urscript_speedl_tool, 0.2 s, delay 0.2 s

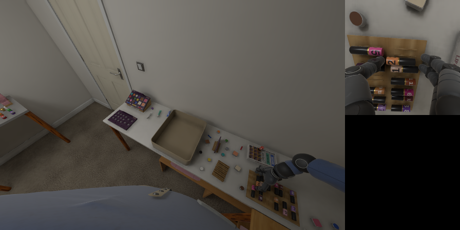R 615 938 181, 0 100 0, 49 0 87, 91, tips 0 -58 177, 15 56 178, -15 56 179. Base. Camera 968, -1 76 65, 100 1 0

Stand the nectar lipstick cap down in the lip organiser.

speedl(in_tool([-0.003, 0.004, -0.002, 0.00, 0.00, 0.00]), a=5)
rq_move(118)
set_thumb([0.000, 0.040, 0.000])
set_index([0.000, -0.042, 0.000])
set_middle([0.000, -0.042, 0.000])
set_base([0.000, 0.000, 0.00])
